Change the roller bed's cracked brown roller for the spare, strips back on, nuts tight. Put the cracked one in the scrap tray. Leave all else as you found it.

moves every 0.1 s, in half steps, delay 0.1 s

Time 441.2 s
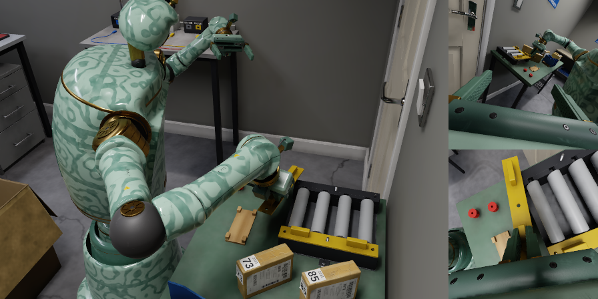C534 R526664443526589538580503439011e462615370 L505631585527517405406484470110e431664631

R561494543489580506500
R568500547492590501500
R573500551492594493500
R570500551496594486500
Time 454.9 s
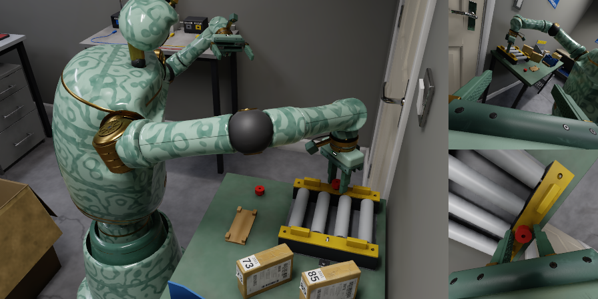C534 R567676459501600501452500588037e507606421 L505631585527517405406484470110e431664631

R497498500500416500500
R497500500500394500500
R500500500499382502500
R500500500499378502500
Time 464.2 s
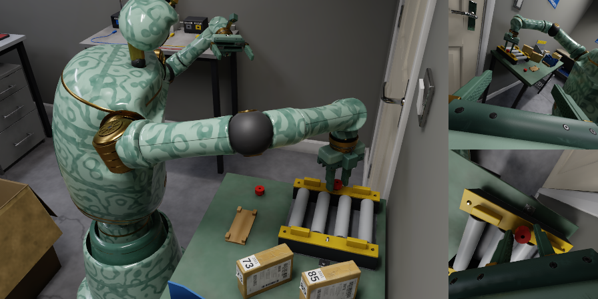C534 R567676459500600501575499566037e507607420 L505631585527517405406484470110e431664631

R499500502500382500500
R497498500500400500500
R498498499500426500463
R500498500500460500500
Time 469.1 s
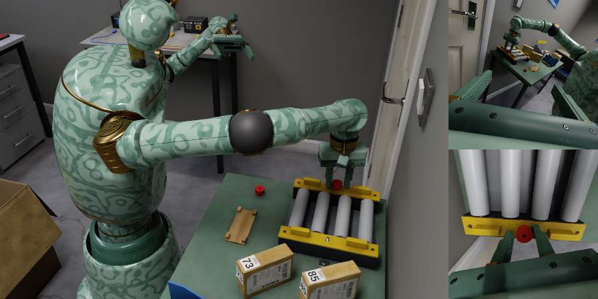C534 R567676459500600501404501472037e507607420 L505631585527517405406484470110e431665631

R498498499498380499500
R500500500498380499500
R500500500500380500500
R500498500500378500500
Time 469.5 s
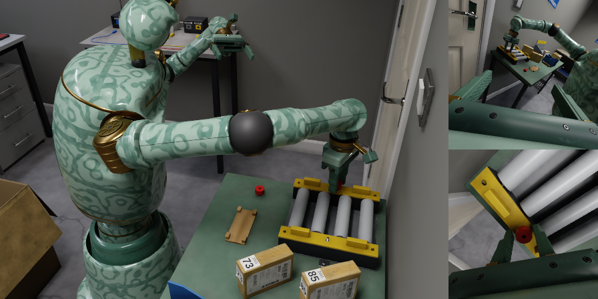C534 R567676459501600501450501414037e507607420 L505631585527517405406484470110e431665631

R500498500500378500500
R498498499500380500500
R497500500500382500500
R500500500498380499500
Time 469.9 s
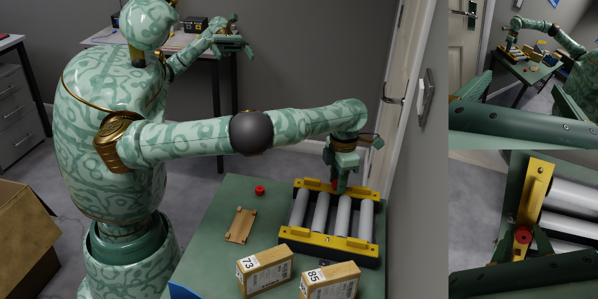C534 R567676459500600501534501406037e507607420 L505631585527517405406484470110e431665631

R500498500498378499500
R497498500500380500500
R497498500499382502500
R500500500499380502500
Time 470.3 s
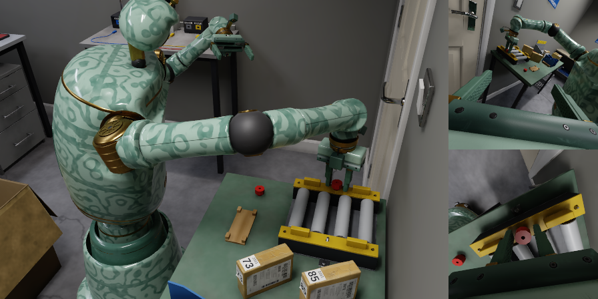C534 R567676459500600501594500466037e507607420 L505631585527517405406484470110e431665631

R500498500500380500500
R498498499500380500500
R498498499500380500500
R500500500500380500500
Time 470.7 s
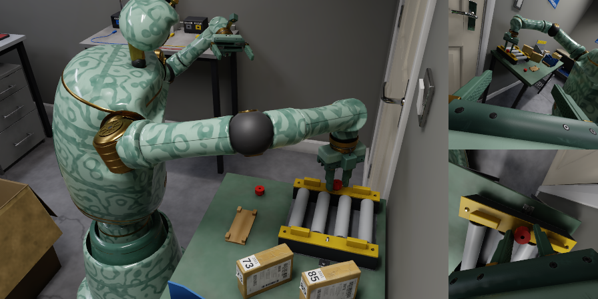C534 R567676459500600501582499558037e507607420 L505631585527517405406484470110e431665631

R500500500500382500500
R500498500500402500500
R497498500500426500463
R497498500500458500500
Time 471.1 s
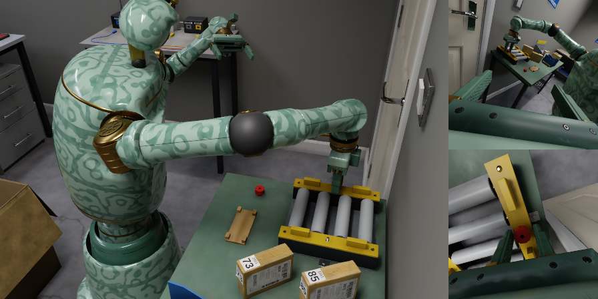C534 R567676459500600501529498596037e507607420 L505631585527517405406484470110e431665631

hold
R499498502500498500500
hold
hold
R499498502500526500500e502494507
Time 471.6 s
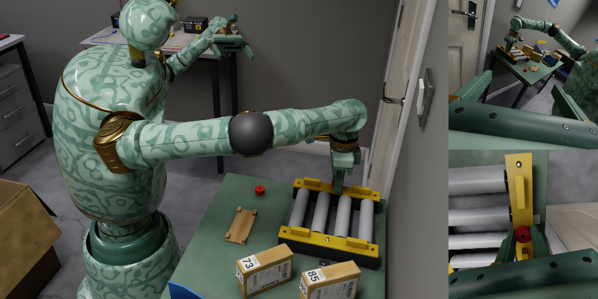C534 R567676459500600501517499599027e507607420 L505631585527517405406484470110e431665631

R499498502500556500500
R499498502500588500500
R500498503500608500500
R500498503500620500500
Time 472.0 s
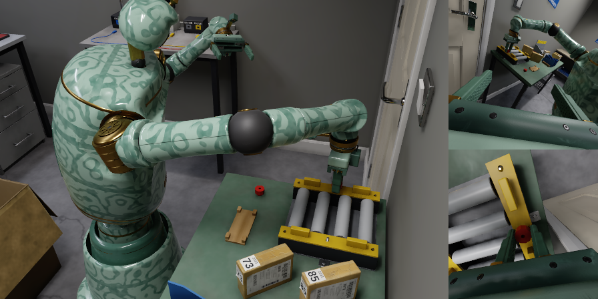C534 R567676459500600501567499574027e507606421 L505631584527517405406484470110e431664631

R500498503500622500500
R500498503500622500500
R500498503501622498500
R500498503501622498500
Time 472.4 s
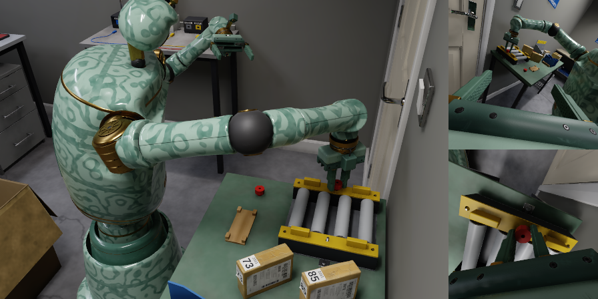C534 R567676459500600501600500508027e507607420 L505631584527517405406484470110e431664631

R502498504501622498500
R502498504501620498500e502494507
R502498504501620498500
R503498503501620498500
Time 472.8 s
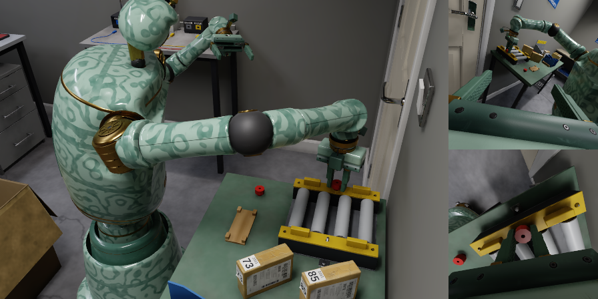C534 R567676459500600501570501429027e507606421 L505631584527517405406484470110e431664631

R503498503501622498500
R503498503500622497500
R503498503500622497500
R503498503500622497500
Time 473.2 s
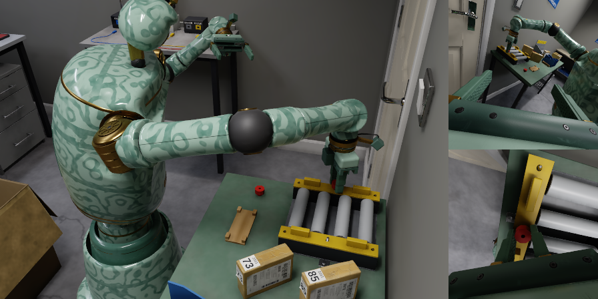C534 R566676459499600501491501400027e507606421 L505631585527517405406484470110e431664631

R503498503500620497500
R504498501500622497500
R504500501501622498500
R503500500501622498500
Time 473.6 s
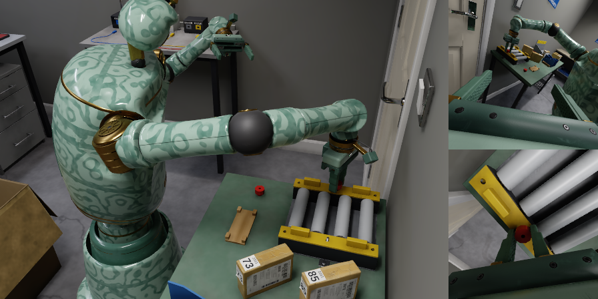C534 R567676459500600501412500452027e507607421 L505631585527517405406484470110e431664631

R503500500500622497500
R503500500500622497500
R502500501501622498500e499494502
R502500501501622498500
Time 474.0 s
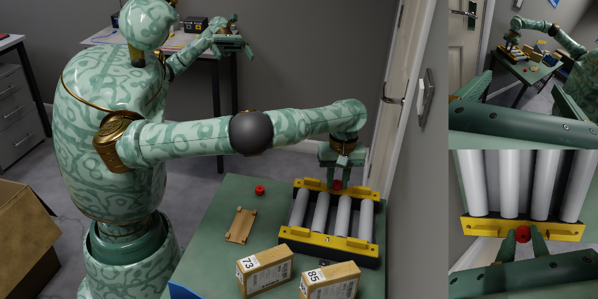C534 R567676459500600501407499536027e507607421 L505631585527517405406484470110e431664631

R502500501501618498500
R500500500500600497500
R500500500498574499510
R500500500500542500500
